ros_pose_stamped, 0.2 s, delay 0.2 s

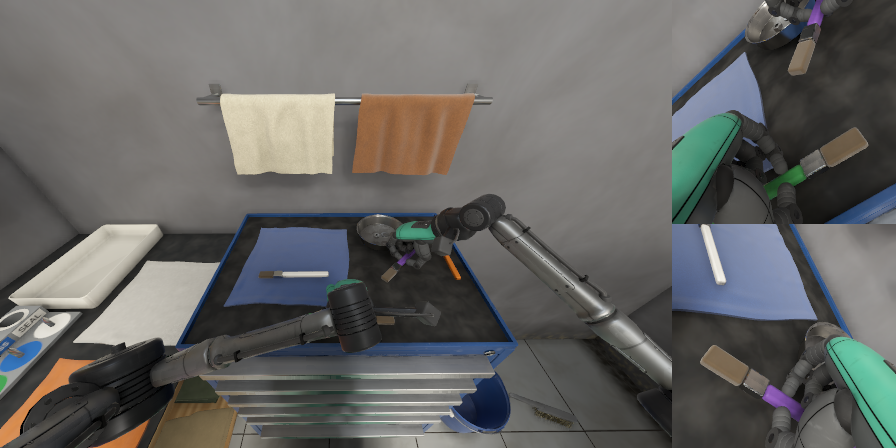R 482 -167 164, 1 0 -100, 70 71 1, 3, tips 18 33 106, 18 58 108, 6 44 65, -10 42 57, -22 42 52. L 352 -39 130, 0 0 -100, -100 1 0, 3, tips 18 -33 107, 19 -58 108, 6 -44 64, -10 -41 58, -22 -41 52. Base. Head 0 36. Camera 100 0 578, 79 0 -61, 0 -100 0
right_pose: {position: {x: 0.4818, y: -0.1673, z: 0.1642}, orientation: {x: 0.379, y: 0.926, z: 0.002, w: 0.002}}
right_gripper: {position: 0.0030}
right_thumb: {thumb_x: 0.0176, thumb_y: 0.0333, thumb_z: 0.1062}
right_index: {index_x: 0.0183, index_y: 0.0582, index_z: 0.1078}
right_middle: {middle_x: 0.0063, middle_y: 0.0443, middle_z: 0.0646}
right_ring: {ring_x: -0.0104, ring_y: 0.0418, ring_z: 0.0573}
right_little: {little_x: -0.0216, little_y: 0.0416, little_z: 0.0521}
left_pose: {position: {x: 0.3520, y: -0.0390, z: 0.1305}, orientation: {x: 0.703, y: -0.712, z: 0.002, w: 0.000}}
left_gripper: {position: 0.0028}
left_thumb: {thumb_x: 0.0176, thumb_y: -0.0332, thumb_z: 0.1065}
left_index: {index_x: 0.0190, index_y: -0.0578, index_z: 0.1083}
left_middle: {middle_x: 0.0063, middle_y: -0.0442, middle_z: 0.0643}
left_ring: {ring_x: -0.0103, ring_y: -0.0415, ring_z: 0.0576}
left_little: {little_x: -0.0217, little_y: -0.0413, little_z: 0.0524}
base: {forward: 0.0000, left: 0.0000, turn_left: 0.000}
head: {pan: -0.001, tilt: 0.629}

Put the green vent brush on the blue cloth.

right_pose: {position: {x: 0.4819, y: -0.1672, z: 0.1641}, orientation: {x: 0.379, y: 0.926, z: 0.002, w: 0.002}}
right_gripper: {position: 0.0003}
right_thumb: {thumb_x: 0.0175, thumb_y: 0.0354, thumb_z: 0.1048}
right_index: {index_x: 0.0192, index_y: 0.0533, index_z: 0.1050}
right_middle: {middle_x: 0.0063, middle_y: 0.0445, middle_z: 0.0653}
right_ring: {ring_x: -0.0107, ring_y: 0.0421, ring_z: 0.0570}
right_little: {little_x: -0.0211, little_y: 0.0415, little_z: 0.0520}
left_pose: {position: {x: 0.3906, y: -0.0024, z: 0.1477}, orientation: {x: 0.705, y: -0.709, z: 0.001, w: 0.000}}
left_gripper: {position: 0.0000}
left_thumb: {thumb_x: 0.0172, thumb_y: -0.0352, thumb_z: 0.1052}
left_index: {index_x: 0.0196, index_y: -0.0530, index_z: 0.1060}
left_middle: {middle_x: 0.0063, middle_y: -0.0443, middle_z: 0.0644}
left_ring: {ring_x: -0.0104, ring_y: -0.0417, ring_z: 0.0575}
left_little: {little_x: -0.0211, little_y: -0.0408, little_z: 0.0526}
base: {forward: 0.0002, left: 0.0000, turn_left: 0.000}
head: {pan: -0.003, tilt: 0.629}
